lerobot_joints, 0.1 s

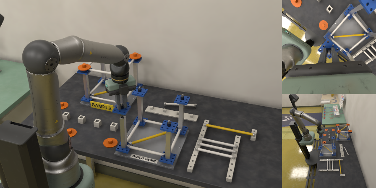R joints -25 -14 -45 128 -11 63 -60, 317 -138 250, 0 1 -100, 72 -70 0, 15. Torso joints 530. Base. Camera -714 -633 1032, 78 31 -54, 36 -93 -2
{"j1.pos": -25.2, "j2.pos": -13.9, "j3.pos": -44.9, "j4.pos": 127.7, "j5.pos": -10.7, "j6.pos": 62.8, "j7.pos": -59.6, "grip.pos": 14, "t1.pos": 530.0, "forward.pos": 0.0, "left.pos": 0.0, "turn_left.pos": 0.0}

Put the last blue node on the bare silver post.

{"j1.pos": -25.2, "j2.pos": -13.8, "j3.pos": -45.1, "j4.pos": 127.9, "j5.pos": -10.6, "j6.pos": 62.5, "j7.pos": -59.7, "grip.pos": 0, "t1.pos": 530.0, "forward.pos": 0.0, "left.pos": 0.0, "turn_left.pos": 0.0}
